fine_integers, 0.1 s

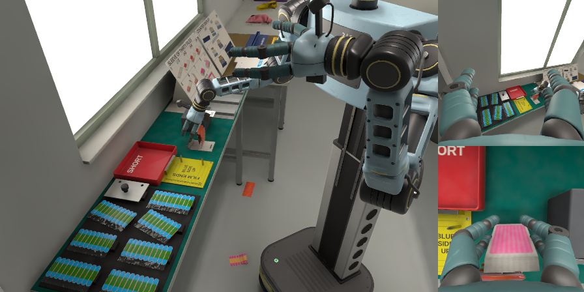R 387 -481 868, 30 -24 -92, -62 -78 0, 31, tips 19 -26 130, 19 21 129, -19 41 131, -19 -42 131. L 451 145 1450, 42 -90 -12, -90 -43 7, 112, tips 19 66 131, 19 -66 131, -19 -66 131, -19 66 131. Base. Camera 771 643 1675, -34 -72 -60, -90 44 -3
38686,-48084,86844,27929,-9729,5648,3067,1863,-2563,12961,1857,2125,12907,-1857,4110,13090,-1857,-4153,13102,45125,14545,145017,16493,-9706,13925,11170,1857,6611,13104,1857,-6614,13101,-1857,-6614,13101,-1857,6615,13101,0,0,0

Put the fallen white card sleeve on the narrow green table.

38693,-48076,86830,27936,-9731,5665,3052,1864,-2517,12944,1857,2055,12835,-1857,2307,12914,-1857,-2363,12927,45124,14555,145018,16472,-9683,13933,11170,1857,6612,13103,1857,-6616,13100,-1857,-6616,13100,-1857,6616,13100,-4,-15,-1
